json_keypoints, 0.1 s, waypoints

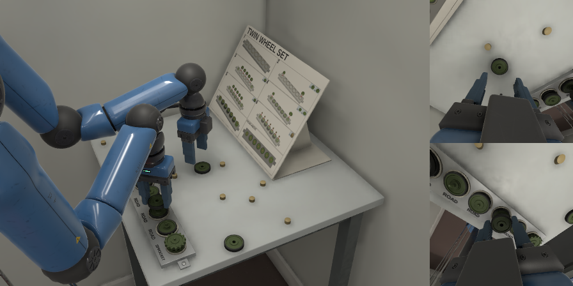R 376 58 859, 0 -1 -100, 71 -71 0, 44. L 541 169 862, 0 0 -100, -82 -58 0, 60. Base. Camera 131 -711 1596, 38 71 -59, 87 -49 -4
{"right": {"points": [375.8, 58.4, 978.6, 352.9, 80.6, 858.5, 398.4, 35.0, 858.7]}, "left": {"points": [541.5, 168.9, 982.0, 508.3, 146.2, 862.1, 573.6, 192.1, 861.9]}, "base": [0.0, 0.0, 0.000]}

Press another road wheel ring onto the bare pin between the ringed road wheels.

{"right": {"points": [376.3, 58.4, 977.5, 356.6, 77.0, 857.4, 395.2, 38.4, 857.5]}, "left": {"points": [552.9, 163.4, 971.0, 520.6, 140.5, 850.8, 586.2, 186.7, 851.2]}, "base": [0.4, 0.3, -0.001]}
